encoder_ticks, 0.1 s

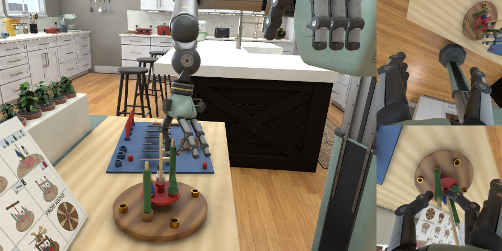R joints 93 26 -112 107 -58 -11 46, 507 -56 157, 16 16 -97, -53 84 5, 24, tips 0 -21 145, 23 98 133, 0 20 147, -23 98 133. L joints 161 47 -139 121 -78 42 -122, 418 301 479, 0 0 -100, 0 -100 0, 126, tips 0 76 145, 23 -74 147, 0 -74 147, -23 -74 147. Torso joints 825. Base. Camera 683 680 493, -26 -90 -34, -96 27 3
3104,2344,771,3261,1386,1923,2573,24,0,-21,145,23,98,133,0,20,147,-23,98,133,3884,2580,471,3426,1156,2525,665,126,0,76,145,23,-74,147,0,-74,147,-23,-74,147,825,0,0,2048

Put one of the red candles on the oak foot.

3110,2346,775,3265,1380,1928,2577,28,0,-24,145,23,102,130,0,23,147,-23,102,130,3884,2580,471,3426,1156,2524,665,126,0,76,145,23,-74,147,0,-74,147,-23,-74,147,825,0,0,2048
